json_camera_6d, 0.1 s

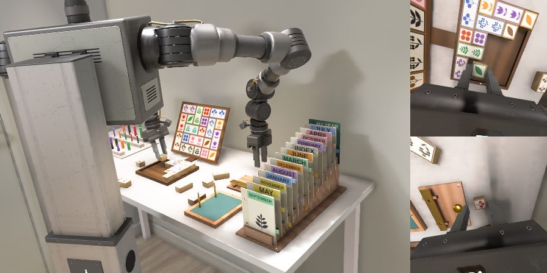R 216 97 1430, 10 94 33, 61 -32 73, 44. L -191 77 1607, 25 95 20, -68 31 -66, 30. Base. Camera 1452, -11 -94 -33
{"right": {"position": [0.216, 0.097, 1.430], "rotation": [-0.789, -0.130, 0.600, 0.606, -0.322, 0.727], "gripper": 0.044}, "left": {"position": [-0.191, 0.077, 1.607], "rotation": [0.688, -0.030, -0.725, -0.682, 0.314, -0.661], "gripper": 0.030}, "base": [0.000, 0.000, 0.000]}

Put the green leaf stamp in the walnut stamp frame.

{"right": {"position": [0.224, 0.100, 1.429], "rotation": [-0.789, -0.128, 0.601, 0.606, -0.323, 0.727], "gripper": 0.044}, "left": {"position": [-0.192, 0.077, 1.608], "rotation": [0.689, -0.031, -0.724, -0.681, 0.314, -0.661], "gripper": 0.022}, "base": [0.000, 0.000, 0.000]}
